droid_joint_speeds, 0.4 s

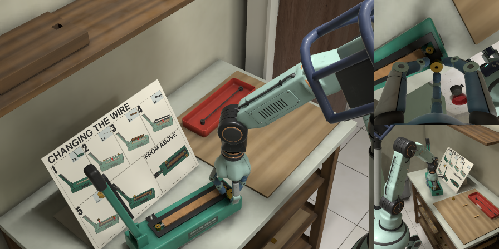R joints -27 6 117 -7 47 -169, 345 176 88, 1 0 -100, -93 -36 -1, 32, tips 0 -24 147, 21 12 146, -21 12 147. Torso joints 151. Base. Camera -242 953 1214, 51 -54 -67, -75 -66 -4

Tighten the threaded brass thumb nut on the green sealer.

[0.01, 0.02, -0.01, 0.01, 0.02, 0.18, 0.86, 0.000, 0.010, -0.001, -0.013, -0.006, 0.000, 0.003, -0.001, 0.001, 0.000, 0.000, 0.000, 0.000]
